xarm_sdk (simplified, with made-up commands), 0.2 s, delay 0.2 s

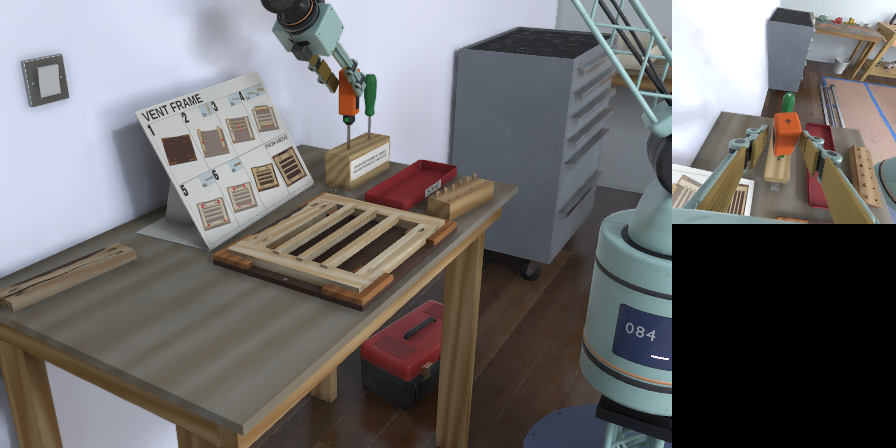R 55 -756 255, -70 1 -72, 1 100 0, 62. Camera 1458 133 627, -77 -50 -40, -54 84 -1
arm.set_servo_cartesian([55.3, -755.9, 255.5, 179.7, -44.3, 179.8])
arm.set_gripper_position(301)

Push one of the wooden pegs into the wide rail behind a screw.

arm.set_servo_cartesian([110.2, -730.1, 290.8, 179.8, -45.9, 179.3])
arm.set_gripper_position(127)
